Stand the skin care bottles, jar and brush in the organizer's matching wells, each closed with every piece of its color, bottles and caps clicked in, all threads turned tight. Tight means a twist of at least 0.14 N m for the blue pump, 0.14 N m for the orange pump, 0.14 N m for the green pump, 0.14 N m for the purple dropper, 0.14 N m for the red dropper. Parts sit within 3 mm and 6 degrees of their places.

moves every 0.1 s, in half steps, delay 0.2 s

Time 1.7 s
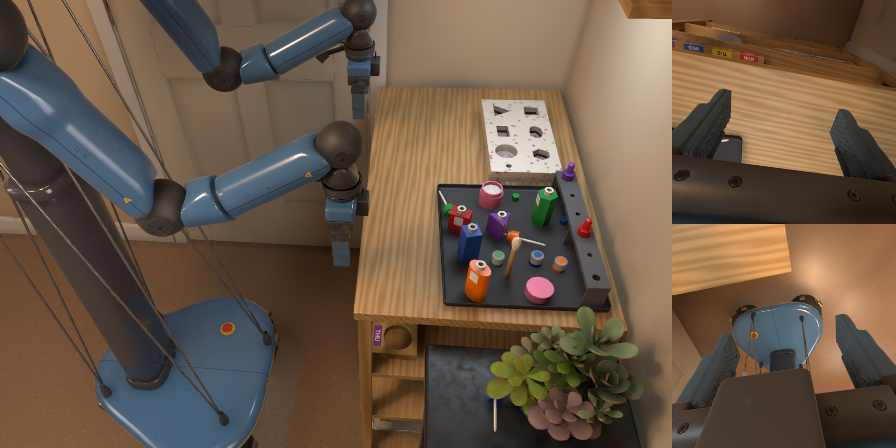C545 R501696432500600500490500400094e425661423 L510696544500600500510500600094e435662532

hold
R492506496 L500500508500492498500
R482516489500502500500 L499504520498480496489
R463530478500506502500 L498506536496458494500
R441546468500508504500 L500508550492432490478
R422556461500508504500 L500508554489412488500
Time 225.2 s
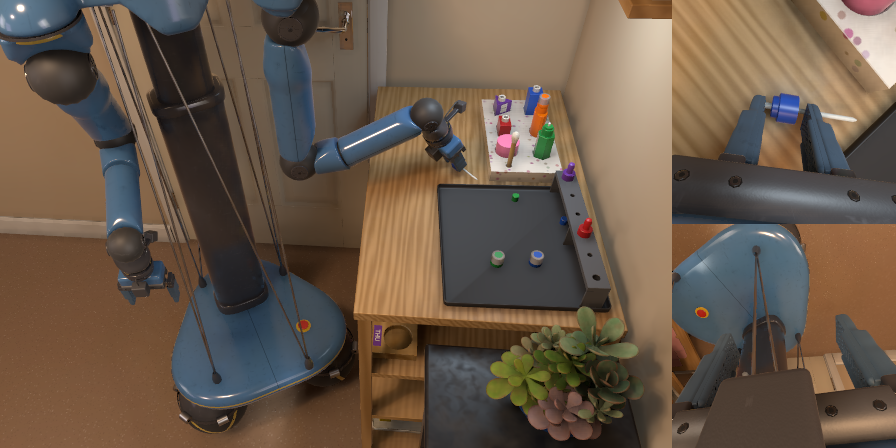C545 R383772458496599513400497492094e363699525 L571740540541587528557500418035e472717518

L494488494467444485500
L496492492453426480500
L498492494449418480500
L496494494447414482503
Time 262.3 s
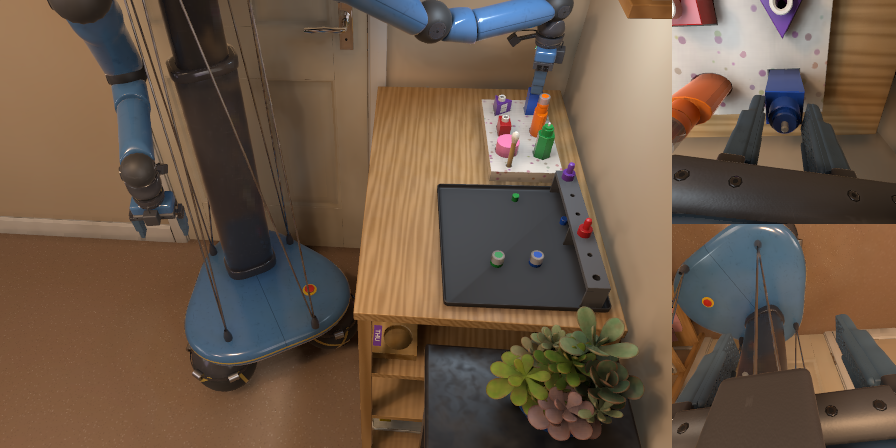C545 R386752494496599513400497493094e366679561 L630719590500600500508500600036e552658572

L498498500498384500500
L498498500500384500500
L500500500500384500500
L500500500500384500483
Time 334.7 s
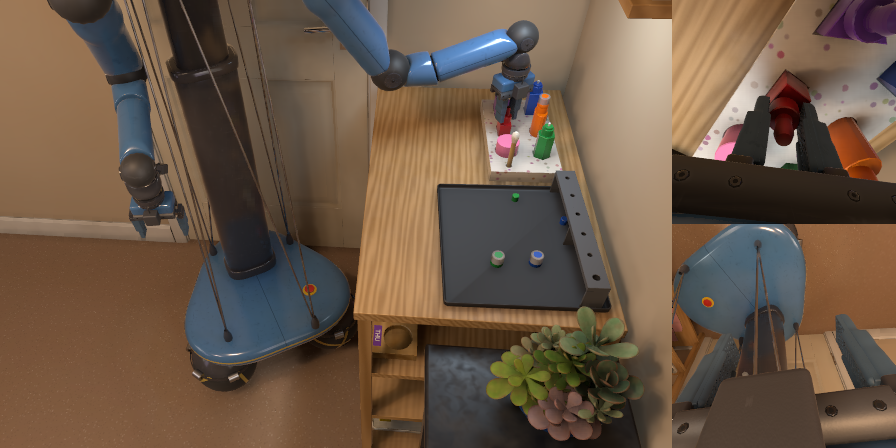C545 R386752494496599513400497493094e366679561 L606727568500600500596500527028e528683560

L500500500500616500500
L500500500500616500500
L500500500500618500500
L500500500500610500500
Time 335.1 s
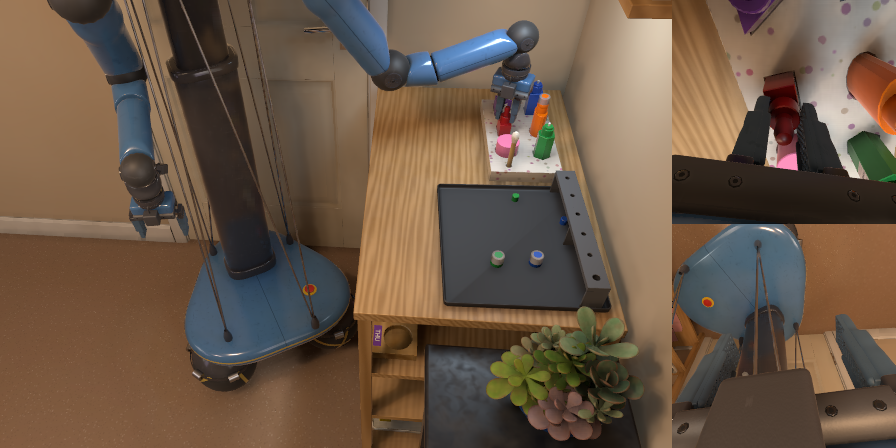C545 R386752494496599513400497493094e366679561 L606727568500600500582500443027e528683560

L500500500500568500500
L500500500500524500500
hold
hold
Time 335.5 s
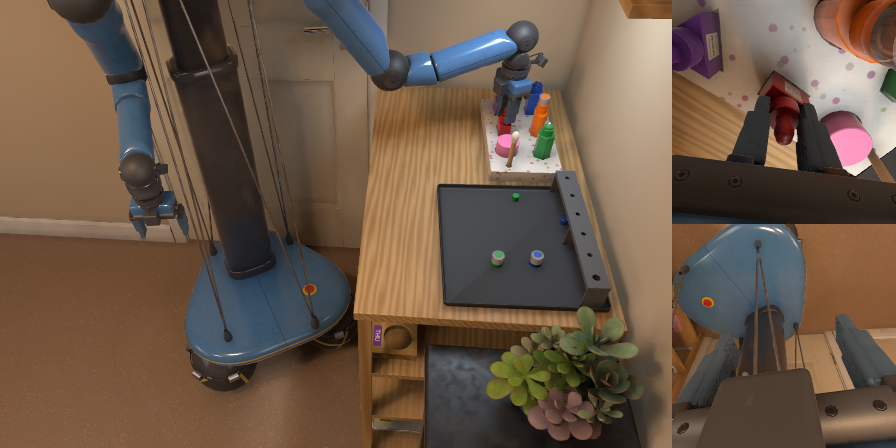C545 R386752494496599513400497493094e366679561 L606727568500600500534500406027e528683560

L500500500500502500512
hold
hold
hold
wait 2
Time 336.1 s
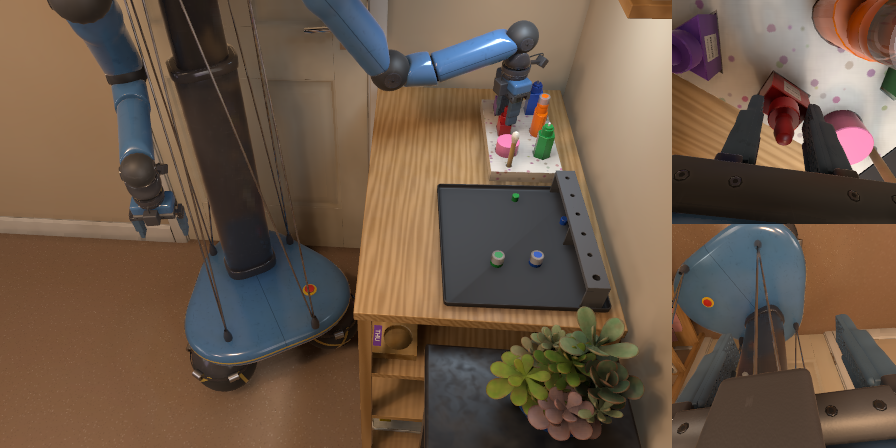C545 R386752494496599513400497493094e366679561 L606727568500600500533500406039e528683560

L500490500500502500500
L500476500
L498456494500502494500
L499436486501504488500
L495428466501508480500
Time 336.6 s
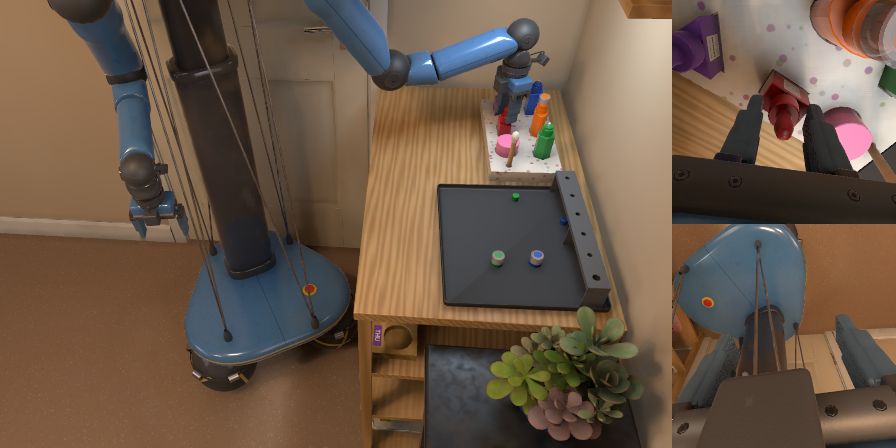C545 R386752494496599513400497493094e366679561 L606725568500600500532500405039e529682560

L490428444501512474500
L485440419503516466496
L482452395506518458500
L479468381506520454493
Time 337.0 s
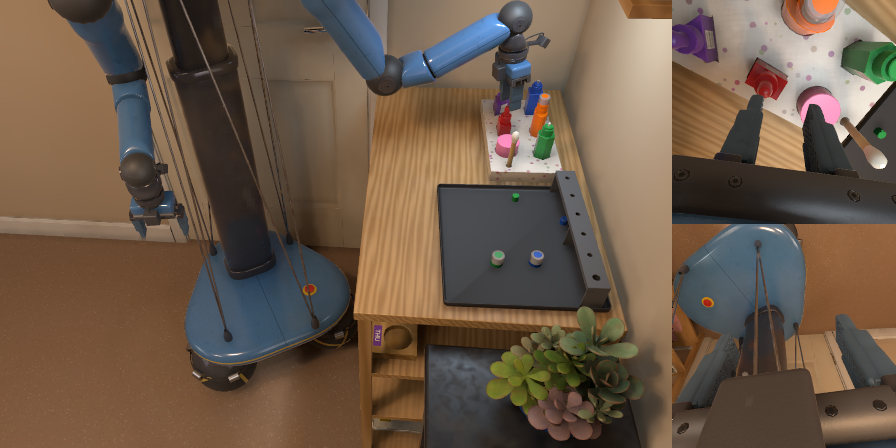C545 R386752494496599513400497493094e366679561 L605708558519598500524496403039e521687555

L477482377508520452500
L475490377508518452500
L475494377508516456500
L481504383507514466497
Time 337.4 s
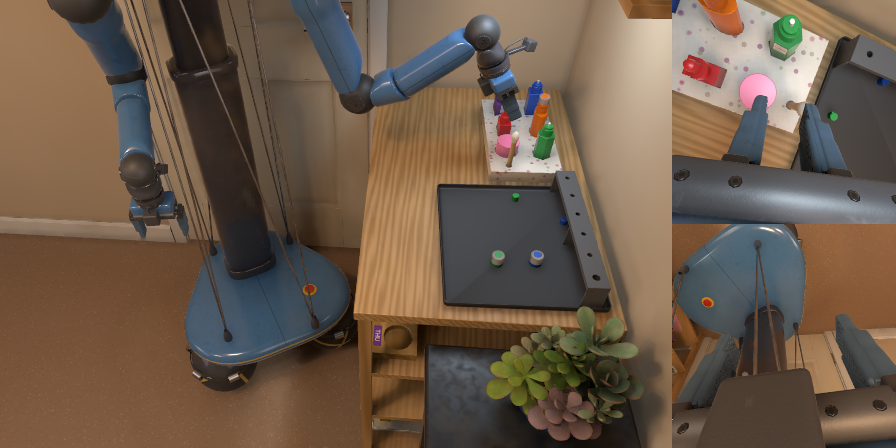C545 R386752494496599513400497493094e366679561 L600701532552586500508496400032e501694548

L493516392507510476500
L508530402503504486500
L524544415500502496500
L539558430
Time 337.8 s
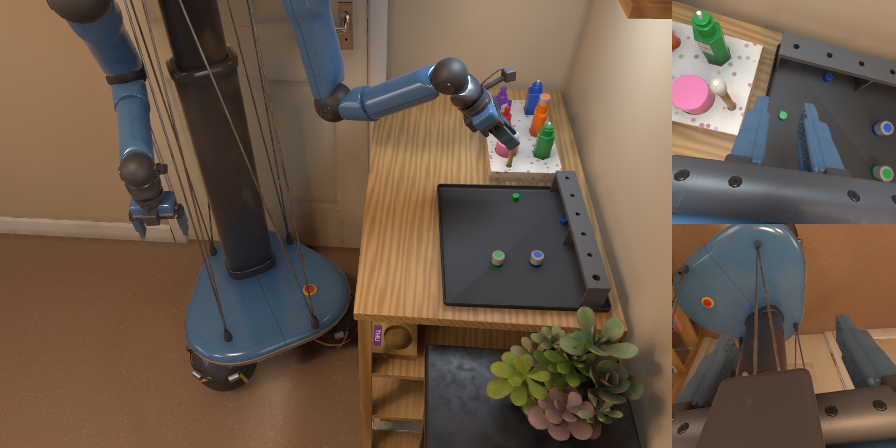C545 R386752494496599513400497493094e366679561 L596703507570571499499500400029e494695545

L556570442
L568580457
L577586473
L575580485
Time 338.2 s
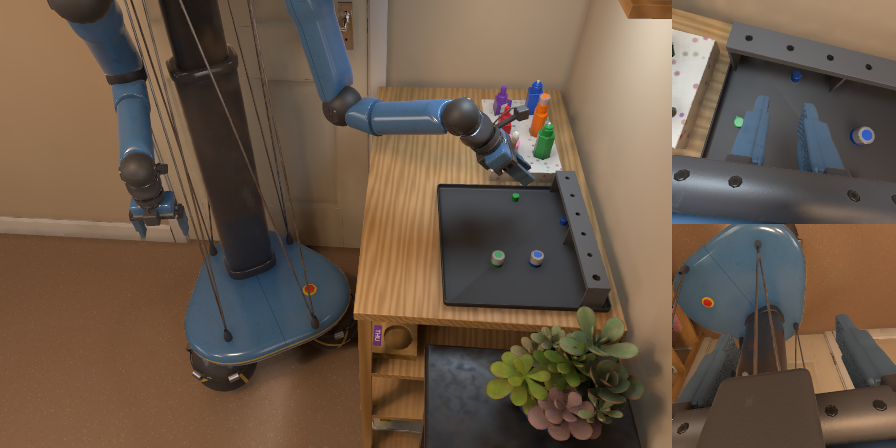C545 R386752494496599513400497493094e366679561 L604715493571571499498501400029e500693539

L564566495
L548548500
L532530503
L518516505
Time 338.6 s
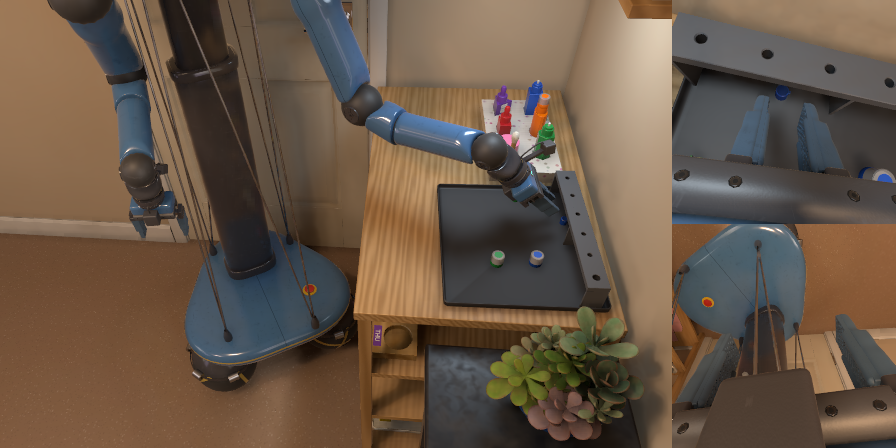C545 R386752494496599513400497493094e366679561 L620732488571571499498501400029e512688533

hold
hold
L500500502
hold
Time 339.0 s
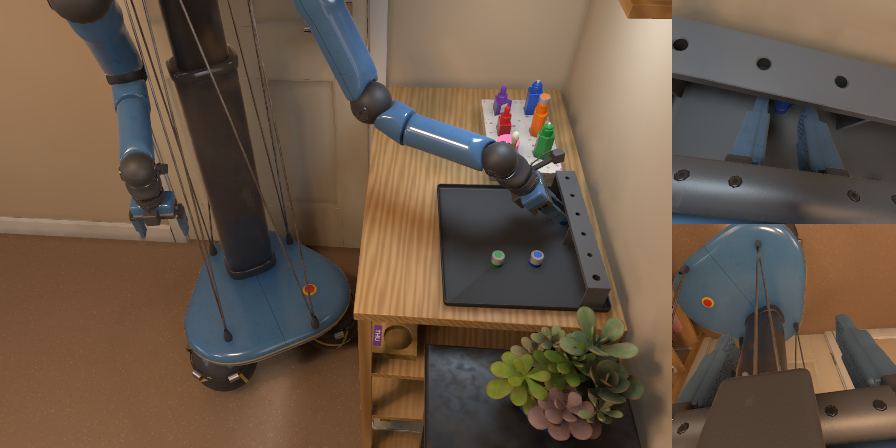C545 R386752494496599513400497493094e366679561 L624737488571571499498500400029e516686532

hold
L512510501
L524520501500500498500
L526522501
L522520501500500500480
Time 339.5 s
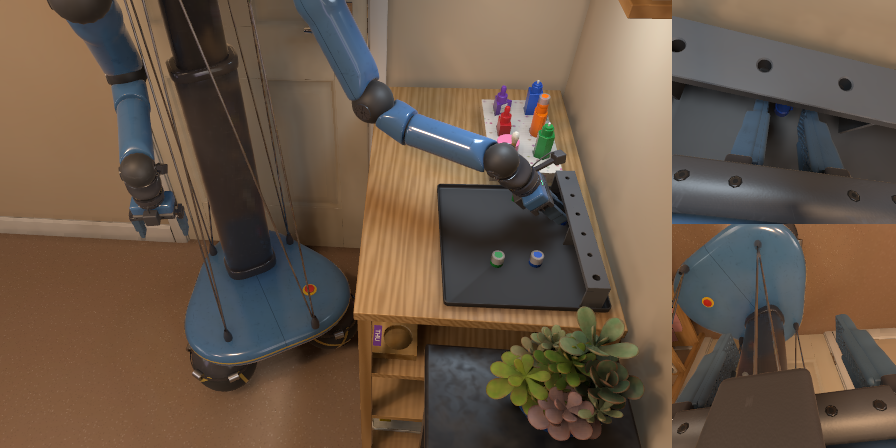C545 R386752494496599513400497493094e366679561 L626738488571571499498500400029e517685531

L512510501
hold
hold
L500500500
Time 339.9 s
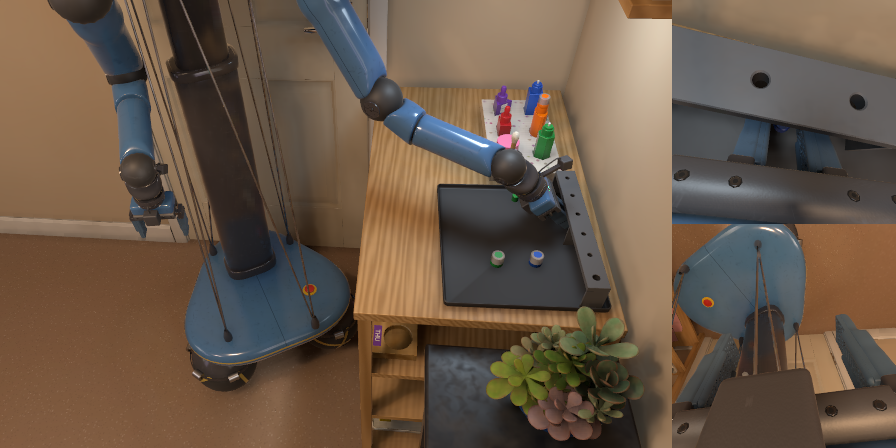C545 R386752494496599513400497493094e366679561 L630742488571571499498500400019e522683529

L500500500
L500498500
L492492500
L482482499
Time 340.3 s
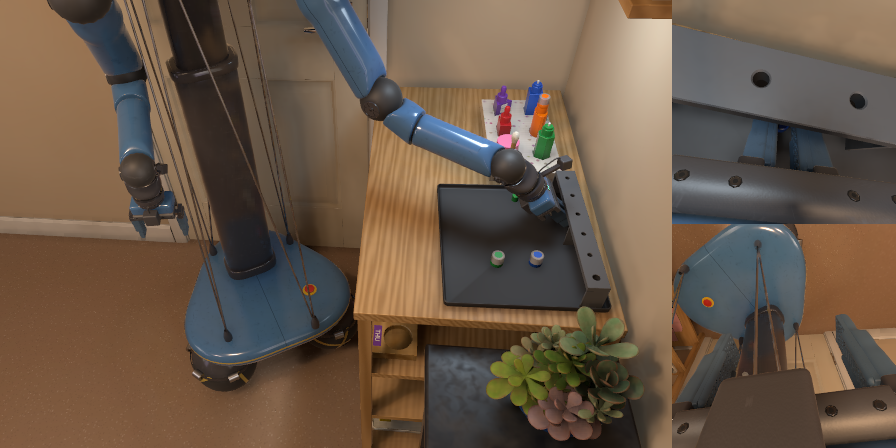C545 R386752494496599513400497493094e366679561 L630742489571570499498500400017e522683529

L468468501
L458458502500498500500
L450448502500494500500
L442440504500490500500
